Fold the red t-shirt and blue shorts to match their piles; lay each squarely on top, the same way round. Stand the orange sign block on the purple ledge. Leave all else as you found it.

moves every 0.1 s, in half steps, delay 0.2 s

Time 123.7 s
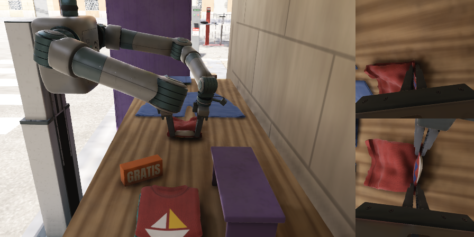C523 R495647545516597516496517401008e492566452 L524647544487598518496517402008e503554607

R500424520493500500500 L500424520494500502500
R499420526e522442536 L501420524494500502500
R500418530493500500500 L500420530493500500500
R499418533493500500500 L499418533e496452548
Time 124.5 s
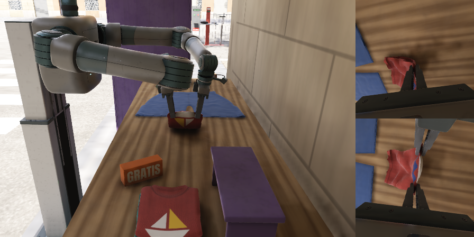C523 R495623553516598510496511401008e498549464 L524623551487599511496511401008e503538622

R500418540 L501418542493500500500
R500420540493500500500 L500418540e486458548
R498418538 L498416538494500499500e485454543
R499416536494500499500 L499416536496500501500
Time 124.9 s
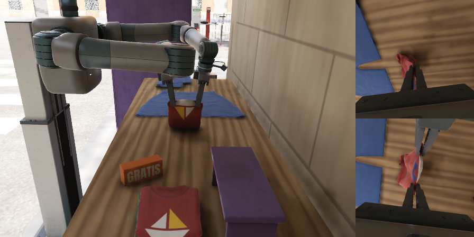C523 R496611559516599507496507400008e500540472 L525610557487599508496507400008e500532631

R499414533496500501500 L499414533496500501500
R500414530493500500500 L499414528494500502500
R498414524 L501414524
R499416518494500499500 L499416518494500502500
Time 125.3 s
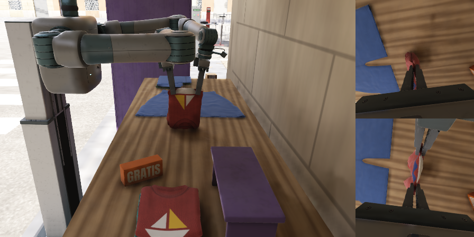C523 R496599564516599504496505400008e500533478 L525599562487599505496505400008e498526636

R499422513496500501500 L498422514e487462517
R498432507496500501500 L498432507496500501500
R498446504 L497446502497500500500
R497460500497500500500 L498458501
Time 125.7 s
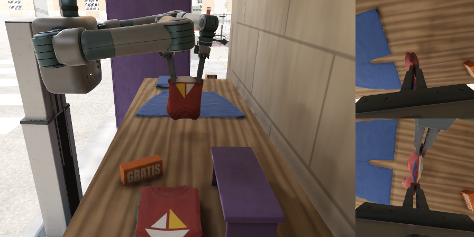C523 R496585568516599500496501400008e499522485 L525585566486599502496501400008e495519641

R497474500
L499484498
hold
hold
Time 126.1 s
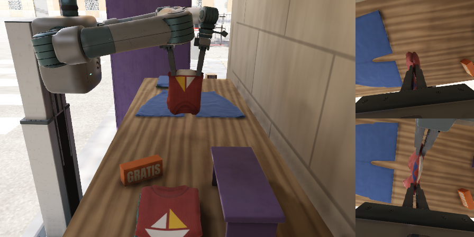C523 R496579568516599499496500400008e499519486 L525579567486599501496500400008e495516641

hold
hold
hold
hold
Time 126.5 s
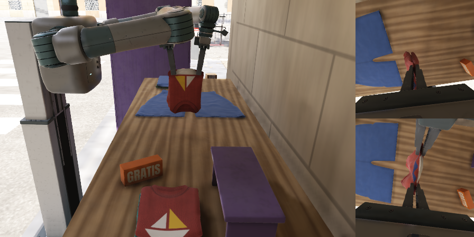C523 R496579569516599499496500400008e499518486 L525578567486599501496500400008e495516641

hold
hold
hold
hold
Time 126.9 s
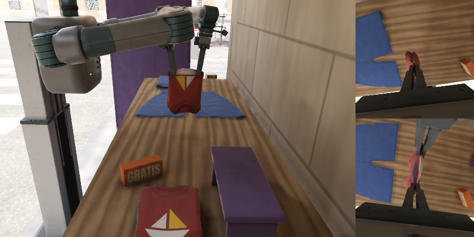C523 R496579569516599499496500400008e499518486 L525578567486599501496500400008e495516641

hold
hold
hold
hold
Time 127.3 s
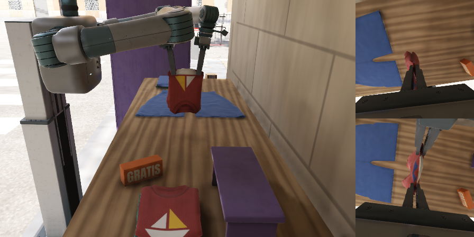C523 R496579569516599499496500400008e499518486 L525578567486599501496500400008e495516641

hold
hold
hold
R498496497500496500500 L497498500500496500500
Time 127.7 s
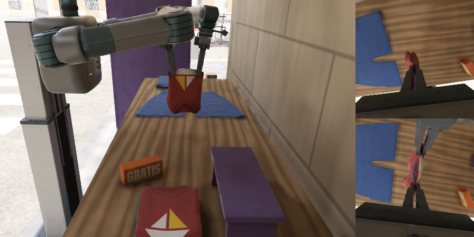C523 R496579569516599499496500400008e499518486 L525578567486599501496500400008e495516641

R498496494500492500500 L498498504500492500500
R500496493500486500500 L498498507500486500500
R498498491500482500500 L499496508500482500500
R500498490500478500500 L498496511500476500500
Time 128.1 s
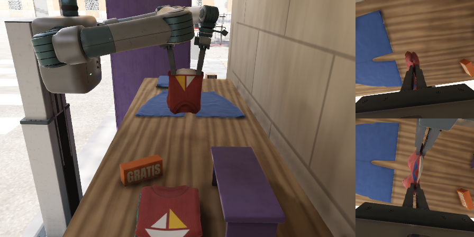C523 R496579568516599499498499400008e499518485 L525578567486599500498500400008e494516642

R501498487500474500500 L498496514500472500500
R501496484500468500500 L499496518500468500500
R503496483500462500500 L498496521500464500500e487498527
R504496482500458500500 L497496522500458500500e484492529
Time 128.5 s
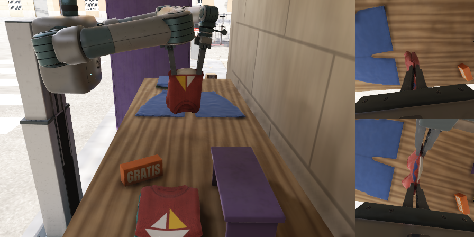C523 R496579567516599501510499401008e499519483 L525578569486599498511500401008e493516645

R507496480500454500500 L493496525500454500500e482494533
R509496478500452500500 L492496526500452500500
R510496480500450500500 L492496526500452500500
R513496481500450500500 L489496526500450500500
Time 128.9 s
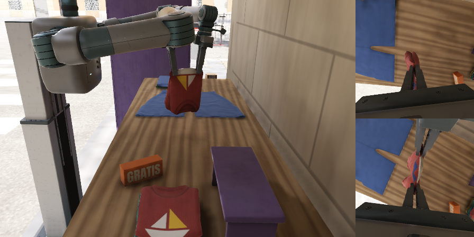C523 R498578564515599504533499406008e499521477 L525578573487599495533500406008e490515650

R514496482500450500500 L488496524500450500500
R514496482501450502500 L486496525500450500500
R515496484503450500500 L485496523500450500500
R518496484502450499500 L484496522500450500500e478492531
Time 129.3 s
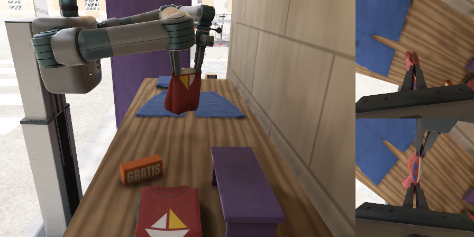C523 R500578562513599508557499418008e499523472 L524578578489599492557500418008e487515657

R521496485502450499500 L483496520500450500500
R521496487500450500500 L483496520500450500500
R522498489500450500500 L481496519500450500500
R523498491500450500500 L480496517501450502500
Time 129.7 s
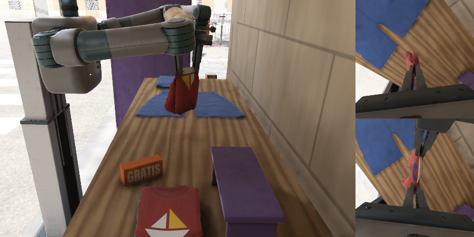C523 R503578560510599512577500436008e499525468 L522577581491599489577499436008e483514662

R524498492500450500500 L479496515501450502500
R524496492500450500500 L478496514500450500500
R525496494500450500500 L477496512500450500500e478490524
R524496495502450499500 L476496511500450500500e480488520
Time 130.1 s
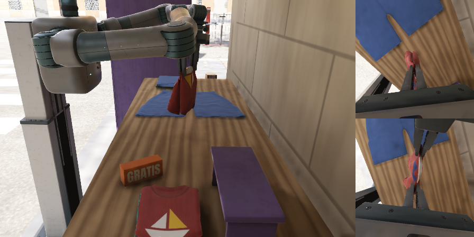C523 R507578558506599514591500460008e499528466 L519577584494599487591500459007e479513667

R525496497502450499500 L476496508500450500500e481488519
R524496499502450499500 L476496505500450500500e483490517
R526496501500450500500 L476496505500450500500
R525496504499450498500 L476496505501450502500
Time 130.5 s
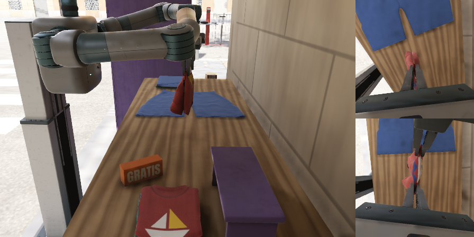C523 R511577558502599515598500482008e499529465 L516577586498599486598500482007e476511670

R526496505499448498500 L475496503501450502500
R528496507500448500500 L476496501500450500500
R528496507500450500500 L476496498500450500500
R526496508502450499500 L476496495500450500500
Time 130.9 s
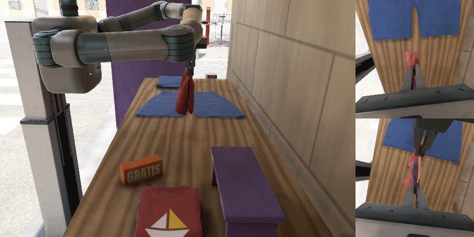C523 R516577559498599515599500513008e500530469 L512577587502599486599500513007e473509673

R524496512502450499500 L476496495500448500500e493484500
R524496512502450499500 L478496494500448500500e494482499
R523496515500450500500 L480496493500450500500e496484498
R522496516499450498500 L480496490498450501500e500484493
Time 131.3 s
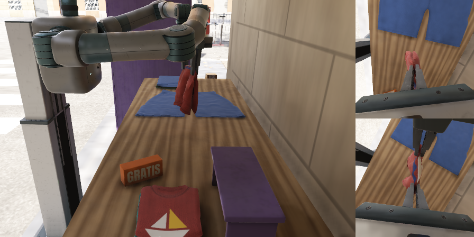C523 R520577561494599514592500540008e500530473 L509576587506599487592500540007e471507673

R521496519499450498500 L480496490500450500500
R521496519500450497500 L481496487500450500500
R520496520500450500500 L482496486500450500500
R518496521500450500500 L483496483500450500500
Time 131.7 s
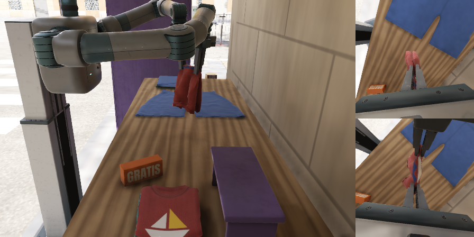C523 R524576564490599512578500563008e500530480 L506576586509599489578500563007e471504672

R517496523500450500500 L485496483500450500500
R515498524502450499500 L485496483500450500500
R513498525502450499500e496480555 L487496482500450500500
R512496523502450499500e494472552 L489496481500450500500
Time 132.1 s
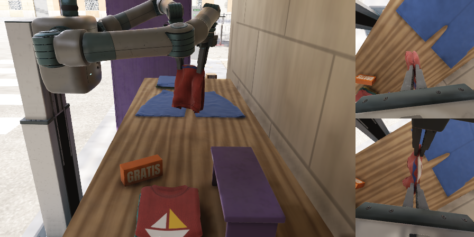C523 R528576568487599508558501582008e500529488 L504576584512599492558500582007e472501669

R511496524499450498500e490470557 L490496480500450500500
R509496523499454498500 L493496480500454500500e511476472
R508496524499456498500 L494496482500458500500
R505496521502462499500 L495496484500462500500
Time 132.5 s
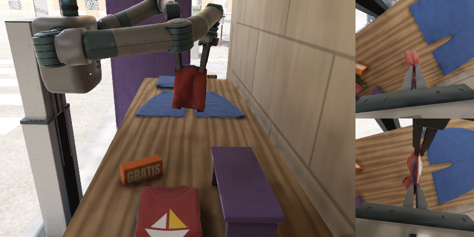C523 R530576571485599506537500593007e499526494 L503576581513599495537500593007e474499666

R503496518502466499500e492486543 L497496485500466500500
R501496514502470499500e493486538 L497498485500470500500
R501496512500474500500e489484533 L498498487500474500500
R498496511500480500500e492488533 L497498490500480500500
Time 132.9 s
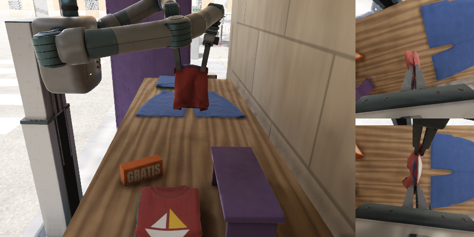C523 R531576576484599502513500599007e497523503 L502575579514599498513500599007e475495661

R499498508500484500500 L498498491500484500500
hold
hold
hold
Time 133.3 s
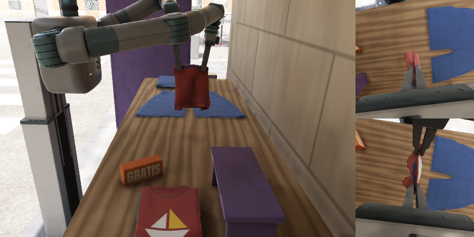C523 R531576577484599500502500600007e496521506 L502575578514599500502500600007e477493659

hold
hold
hold
R496496498
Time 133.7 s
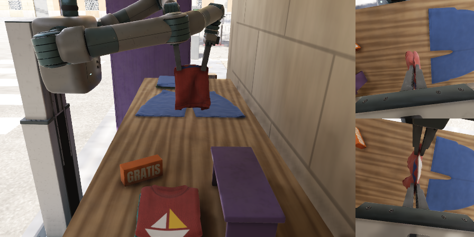C523 R532576578484599500501500600007e496521506 L503575577514599500501500600007e477493659

hold
hold
hold
hold
B500499500
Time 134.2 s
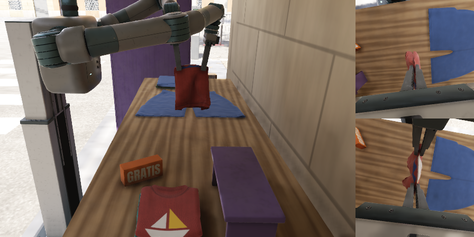C523 R531576578484599500501500600007e496521506 L502575577514599500501500600007e477493659

B499495500
B497488500
L496496495 B495479500
B493470500
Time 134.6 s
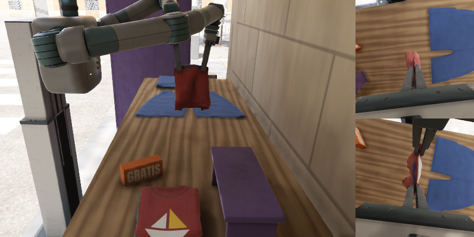C523 R531576576484599500501501600007e496521504 L502576576514599500501500600007e476493657

B491463500
B489456500
B488450500
B487444500
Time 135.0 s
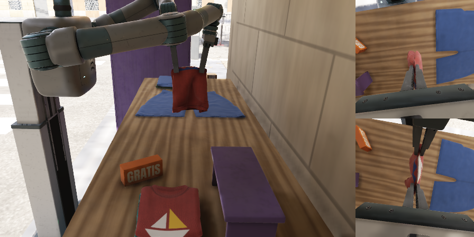C523 R527576561484599500501500600007e492521489 L498575561514599500501500600007e472493642

B486440500
R496498495 B485436499
B484432499
B483429500
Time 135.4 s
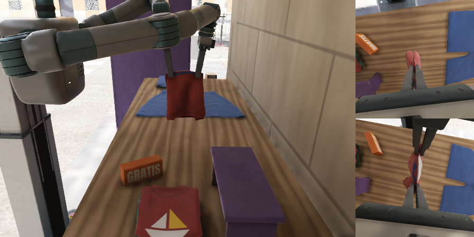C523 R520576537484599500501500600007e485521465 L491575536514599500501500600007e466493617

B483428500
B483428500
B483429499
B484430500
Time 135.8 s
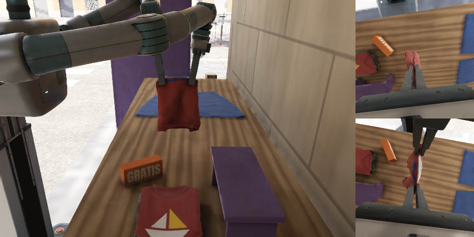C523 R513576510484599500501500600007e479521442 L484575510514599500501500600007e459493595

B484432500
B485436500
B486440499
B487445500
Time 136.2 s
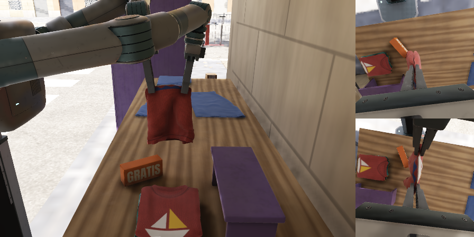C523 R504576478484599500501500600007e469521407 L476575478514599500501500600007e450493560

B488451500
B490458500
B492464500
B493471500
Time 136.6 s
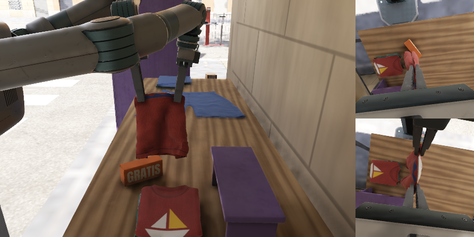C523 R499576459484599500501500600007e465521390 L470575459514599500501500600007e445493543

B495480500
B497488500
hold
hold
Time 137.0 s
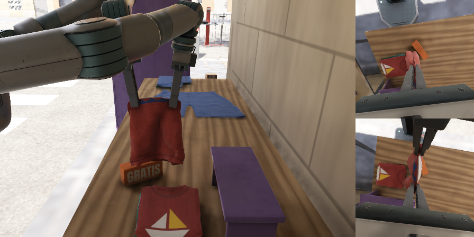C523 R496575447484599500501500600007e461521377 L467575447514599500501500600007e441493530

hold
hold
hold
hold
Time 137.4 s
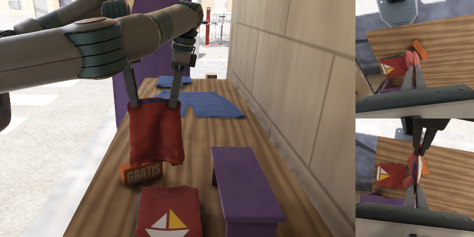C523 R496576449484599500501500600007e461521377 L467576448514599500501500600007e441493530

hold
hold
hold
hold
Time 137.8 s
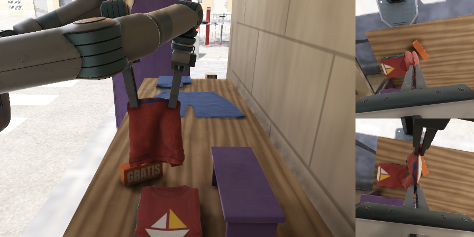C523 R496576448484599500501500600007e461521377 L467575448514599500501500600007e441493529

hold
hold
hold
hold
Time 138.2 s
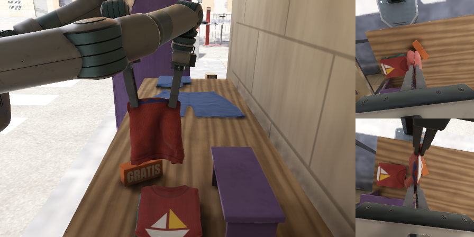C523 R496576448484599500501500600007e461521377 L467575448514599500501500600007e441493529

hold
hold
hold
hold
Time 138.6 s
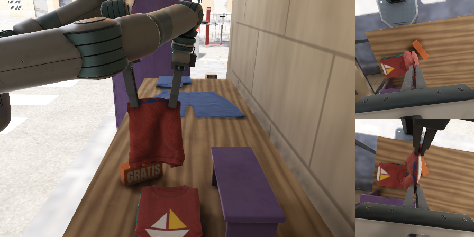C523 R496576448484599500501500600007e461521377 L467575448514599500501500600007e441493529

hold
hold
hold
hold
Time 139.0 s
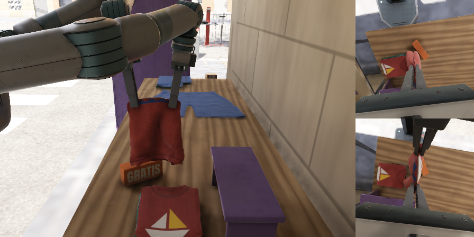C523 R496576448484599500501500600007e461521377 L467575448514599500501500600007e441493529

hold
hold
hold
hold
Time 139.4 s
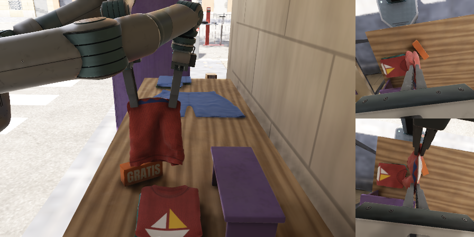C523 R496576448484599500501500600007e461521377 L467575448514599500501500600007e441493529

hold
hold
hold
hold
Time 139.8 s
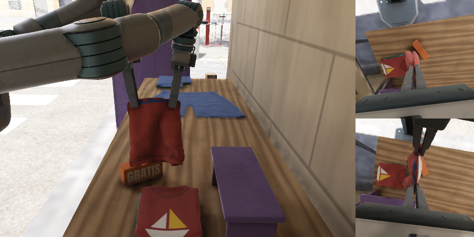C523 R496576448484599500501500600007e461521377 L467575448514599500501500600007e441493529

hold
hold
hold
hold
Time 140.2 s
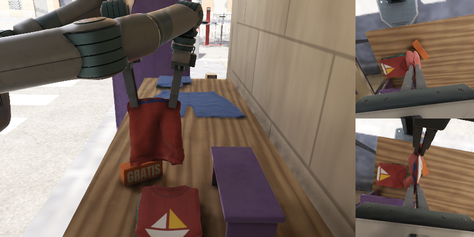C523 R496576448484599500501500600007e461521377 L467575448514599500501500600007e441493529

hold
hold
hold
hold
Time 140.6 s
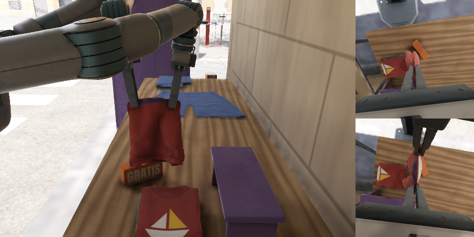C523 R496576448484599500501500600007e461521377 L467575448514599500501500600007e441493529

hold
R503498498502498499500 L503498500
R510498500504498499500 L510500503503498500500
R520498503507498500500 L518502504506498501500
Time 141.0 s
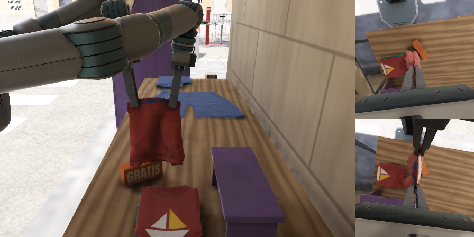C523 R496576448484599500501500600007e461521377 L467575448514599500501500600007e441493529

R526500505509500498500 L525504507510498500500
R533504508510500500500 L532506509512498499500
R537508510512500499500 L537508510512500499500
R537514510512500499500 L538512512512500499500
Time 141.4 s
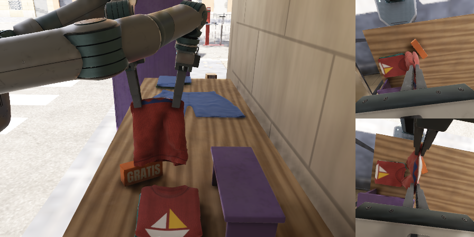C523 R500576449484599504500496600007e461522378 L471576449514599504500496600007e443493527

R534518510512500499500 L537516510512500499500
R528522507512500499500 L530520507512500499500
R524524505512500499500 L524524505512500499500
R518530501510500497500 L518532504510500500500
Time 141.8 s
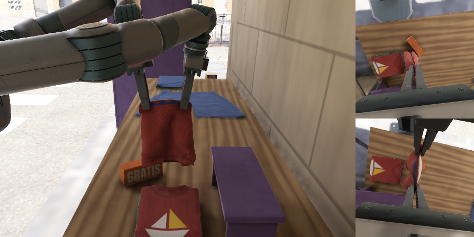C523 R506579451484598510500490599007e460524381 L477579451514599510500490599007e446495524

R516538501509500498500 L514538502509500498500
R511544502509500498500 L511544502507500500500
R507548500 L507548500506500498500e521520477
R504546495506500498500 L504548495506500498500
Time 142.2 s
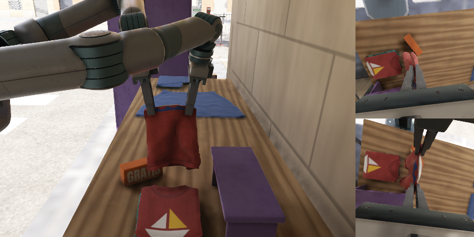C523 R509585452484598515500485599007e461528380 L480584452514598515500485599007e449497521

R499544488504500499500 L501544487506500498500
R497538475504500499500 L498536477
R495528466506500501500 L496528468506500501500
R495518459507500500500 L496518461506500501500
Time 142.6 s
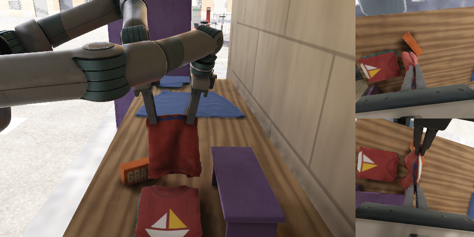C523 R510591451485597517500483598007e462532378 L481591451514597518500482598007e451499518

R496508454507500500500 L495510456506500501500
R496502451507500500500 L494504452507500500500
R495500449507500500500 L495500449507500500500
R495500449507500500500 L496500448507500500500
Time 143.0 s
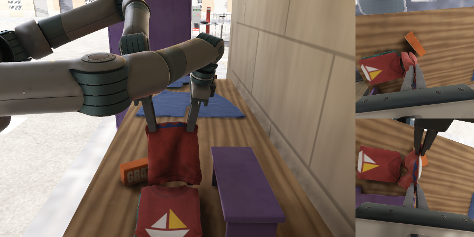C523 R510595444485597521500479598007e464536366 L481595445514597521500479598007e456500509

R495500449507500500500 L496500448507500500500
R495500449508500501500 L496500448507500500500
R495500449508500501500 L496500451507500500500e516498431
R496502451508500501500 L494502452507500500500
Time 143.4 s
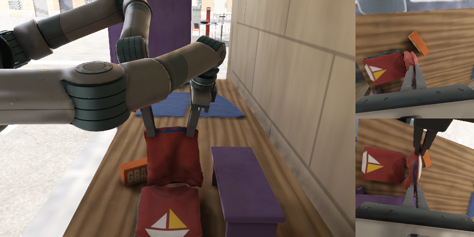C523 R510595437485596525500475597007e465538355 L481595437514596525500475597007e459500499

R496502454507498500500 L497502455506500498500
R495502459507498500500 L495502459506500498500
R497502465 L497502465504500499500
R497500472504500499500 L497502472504500499500
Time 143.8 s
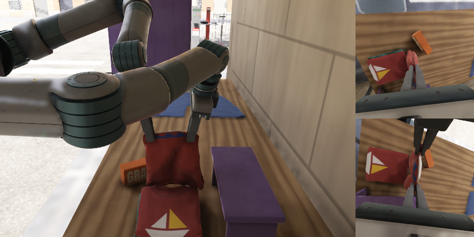C523 R510596430485595528500472596007e465540347 L481595430514595528500472596007e461500491

R497500480503500500500 L497502480
hold
hold
hold
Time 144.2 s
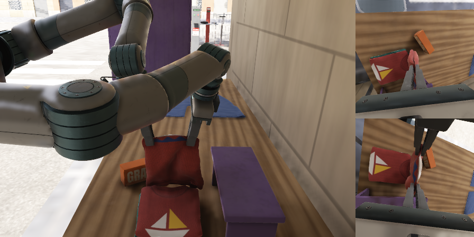C523 R510596426485594530500469595007e464541341 L481596426514594530500470595007e462500484

L497498500
hold
hold
hold
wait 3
